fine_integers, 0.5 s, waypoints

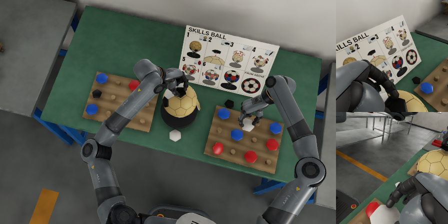R 561 -209 991, -41 -5 -91, -13 99 0, 20, tips 16 22 123, 26 72 125, 6 45 65, -13 43 58. L 638 90 1059, -33 -34 -88, -85 51 12, 11, tips 17 -27 123, 25 -65 124, 6 -44 68, -13 -42 60. Base. Camera 103 66 2334, 32 5 -95, 14 -99 0
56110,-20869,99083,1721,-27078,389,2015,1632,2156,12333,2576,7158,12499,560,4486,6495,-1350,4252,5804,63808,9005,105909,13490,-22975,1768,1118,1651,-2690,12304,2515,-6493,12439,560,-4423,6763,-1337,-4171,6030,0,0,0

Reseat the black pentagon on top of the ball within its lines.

56105,-20861,99088,1721,-27078,392,488,1733,2753,12234,2576,6654,12401,560,4488,6446,-1351,4249,5813,63766,8863,104650,13143,-23115,1790,0,1745,-3112,12213,2513,-6131,12368,560,-4528,6390,-1338,-4270,5698,-1,1,2
